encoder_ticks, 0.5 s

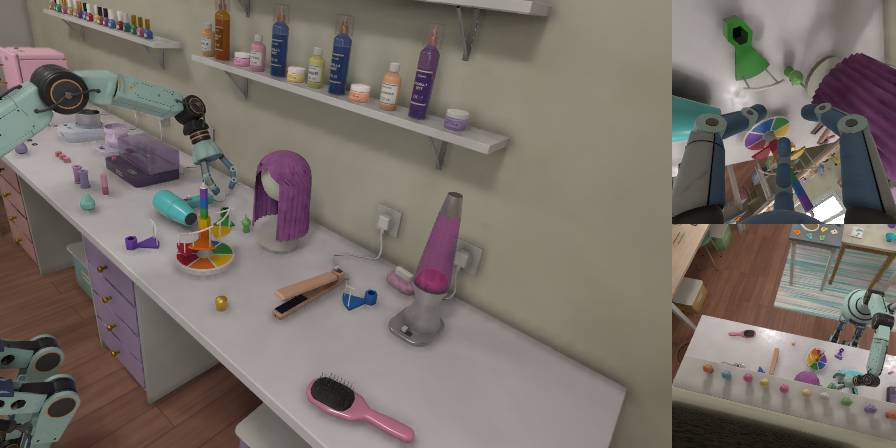R joints -6 40 59 -39 71 97, 643 -79 133, 12 -56 -82, 17 -80 58, 46, tips 0 -31 147, 26 16 147, -27 15 147. Torso joints 145. Base. Camera 63 -1201 693, 62 63 -46, 75 -65 12
1982,2498,2714,1610,2854,3148,46,0,-31,147,26,16,147,-27,15,147,145,0,0,2048

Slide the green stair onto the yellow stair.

1973,2541,2673,1684,2768,2983,46,0,-31,147,27,16,147,-27,16,147,145,0,0,2048
